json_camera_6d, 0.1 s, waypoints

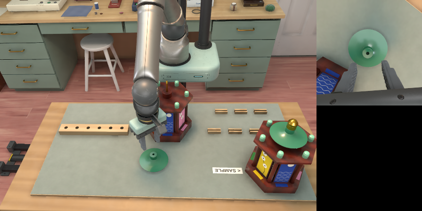R -27 124 928, 4 73 68, -82 41 -39, 44. Camera 820, -4 -74 -67
{"arm": {"position": [-0.027, 0.124, 0.928], "rotation": [0.567, 0.540, -0.622, -0.823, 0.411, -0.393], "gripper": 0.044}}

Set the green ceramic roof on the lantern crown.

{"arm": {"position": [-0.018, 0.151, 0.946], "rotation": [0.604, 0.516, -0.608, -0.796, 0.431, -0.425], "gripper": 0.044}}
